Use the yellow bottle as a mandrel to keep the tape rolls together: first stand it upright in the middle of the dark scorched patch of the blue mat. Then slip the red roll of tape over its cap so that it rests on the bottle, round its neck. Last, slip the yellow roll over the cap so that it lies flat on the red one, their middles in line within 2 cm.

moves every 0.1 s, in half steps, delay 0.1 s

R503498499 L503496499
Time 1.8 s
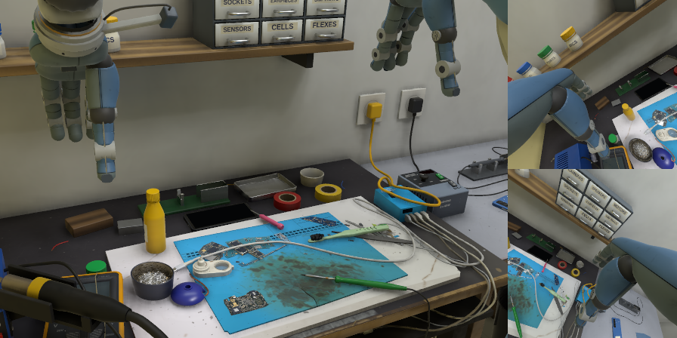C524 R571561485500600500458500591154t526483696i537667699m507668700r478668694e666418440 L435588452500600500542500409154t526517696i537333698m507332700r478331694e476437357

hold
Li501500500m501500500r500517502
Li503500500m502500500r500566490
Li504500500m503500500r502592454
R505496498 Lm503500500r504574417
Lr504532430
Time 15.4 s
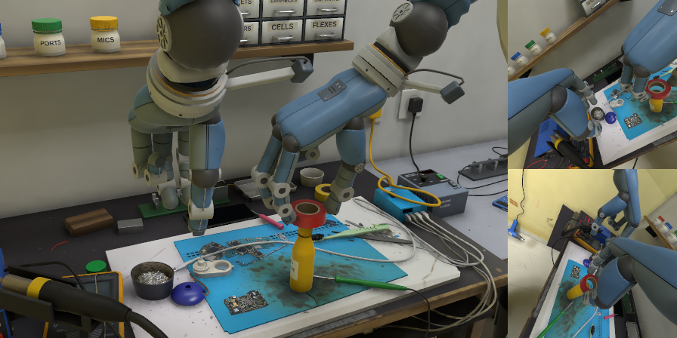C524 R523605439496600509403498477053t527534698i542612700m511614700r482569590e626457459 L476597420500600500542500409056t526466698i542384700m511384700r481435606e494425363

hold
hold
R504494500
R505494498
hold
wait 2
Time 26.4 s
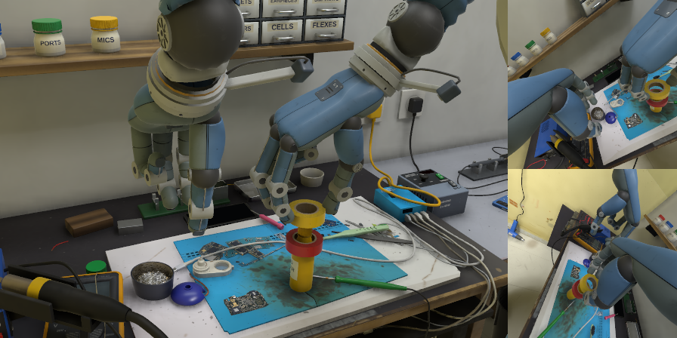C524 R522606439497600508403499477052t526534698i542612700m511613700r482568590e626457459 L477597420500600500542500409056t526466698i542384700m511384700r481435606e495425364

hold
R502504501
R502514501
R502526501
R503534499
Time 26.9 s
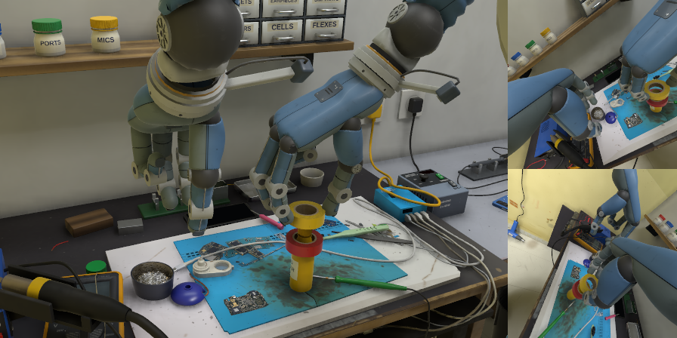C524 R522607439497600508403499477053t527534698i542612700m511612700r482569590e625458460 L476597419500600500542500409056t526466698i542384700m511384700r481435606e494425363

R503534499
R503528499
R503520499
R503512499t501509499i500496499m500497499
R504508500t500503500i500499500m500499500
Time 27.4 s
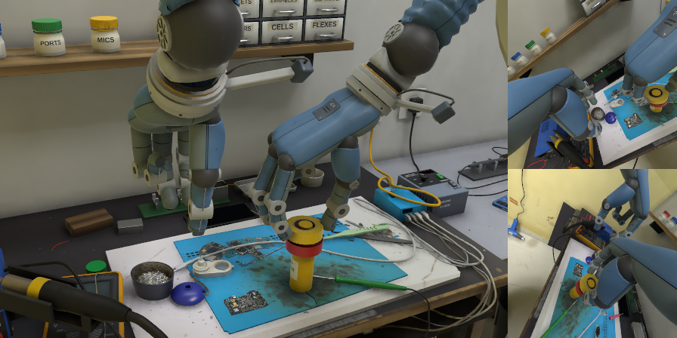C524 R522614439497600508403499477053t527534698i542612700m511612700r482569590e624465463 L476597420500600500542500409056t526466698i542384700m511384700r481435606e494425363

Rt500499500i500501500m500501500
Rt500498500i500502500m500502500
R503502497t500497500i500503500m500503500
Rt500496500i500504500m500504500
Rt500494500i500508500m500508500r500497507
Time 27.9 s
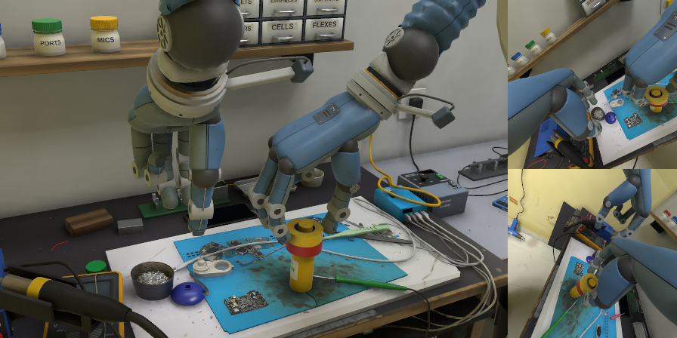C524 R522615439497600508403498477058t527531698i542615700m511615700r482569590e624466464 L476597419500600500542500409056t526466698i542384700m511384700r481435606e494425363

R503496499t500497500r500498508
Rr500498509
R503494499t500499500i500502500m500502500r500499508
R503484499t500497500i500503500m500503500r500498507
R504470500r500499505
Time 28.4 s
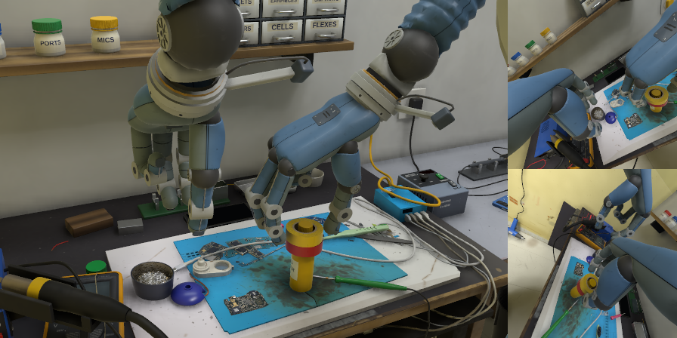C524 R522615439497600508403498477070t527527698i542623700m511623700r482566601e624466464 L476597419500600500542500409056t526466698i542384700m511384700r481435606e494425363

R508452501
R518436502
R541428509
R569430515
R596440523
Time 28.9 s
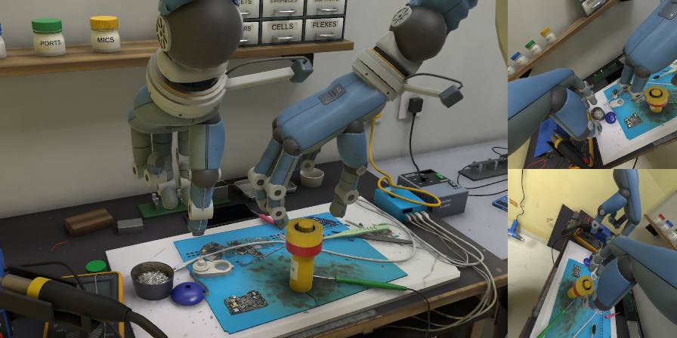C524 R524605440496600508403498477075t527524698i542625700m511625700r482565606e628457461 L476597419500600500542500409056t526466698i542384700m511384700r481435606e494425363

R616450528
R623460531
R624466529499500497500
R610474526
R594478522
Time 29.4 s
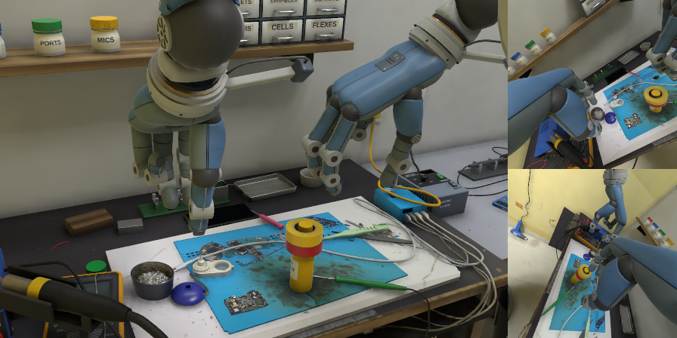C524 R546595446494599509403497477075t527524698i542625700m511625700r482565606e652448466 L477597420500600500542500409056t526466698i542384700m511384700r481435606e494425363

R571484516
R552488511
R530494507
hold
R506498500
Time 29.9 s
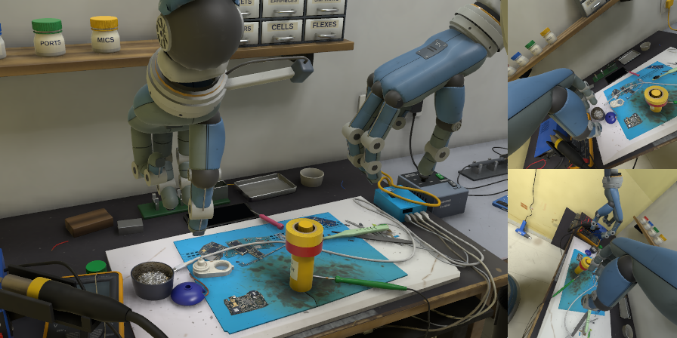C524 R561591449495600508403497477075t527524698i542625700m511625700r482565606e666444467 L476597419500600500542500409056t526466698i542384700m511384700r481435606e494425363

hold
hold
hold
hold
hold
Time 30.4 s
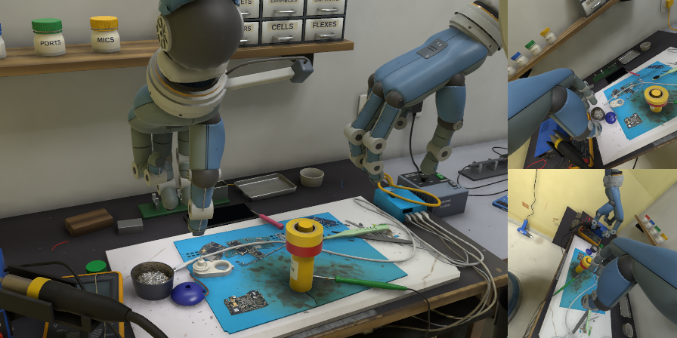C524 R561591450496600508403498477075t527524698i542625700m511625700r482565606e665442466 L476597420500600500542500409056t526466698i542384700m511384700r481435606e494425363

R503498499
hold
hold
hold
hold
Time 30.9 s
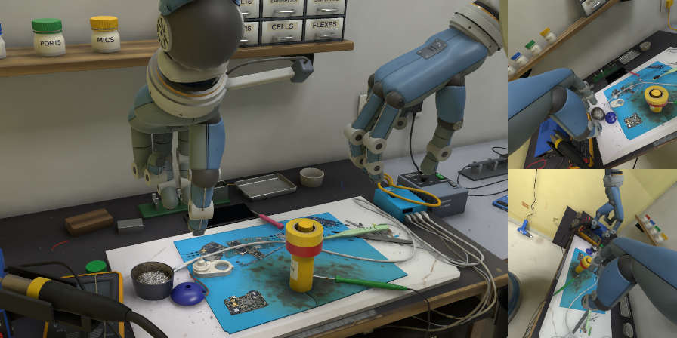C524 R561591450496600508403498477075t527524698i542625700m511625700r482565606e665442465 L476597420500600500542500409056t526466698i542384700m511384700r481435606e494425363

hold
hold
hold
hold
hold
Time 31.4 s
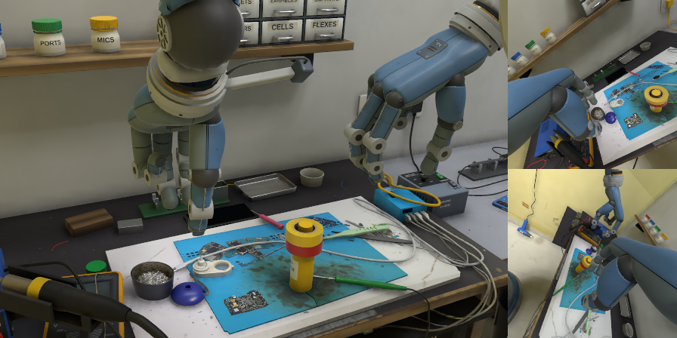C524 R561591450496600508403498477075t527524698i542625700m511625700r482565606e665442465 L476597420500600500542500409056t526466698i542384700m511384700r481435606e494425363

done
